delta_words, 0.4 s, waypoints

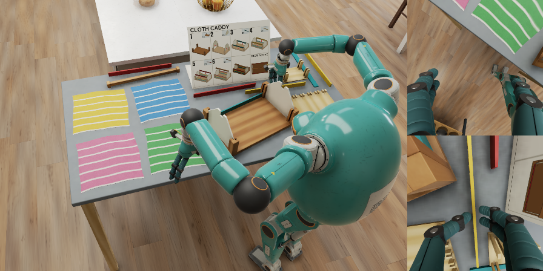R 415 1182 1335, -2 100 9, -25 -9 96, 13, tips 0 -16 145, 12 15 146, -12 15 147. L -2 1014 702, -3 100 0, 66 2 75, 126, tips 0 75 145, 12 -74 147, -12 -74 147. Base. Camera 2090, 4 77 64, 100 -5 0

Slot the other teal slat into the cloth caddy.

R right 23 up 90 away 17 cw 10 close 1t500500500i500500500m500499500 L right 0t500500500 B500500500
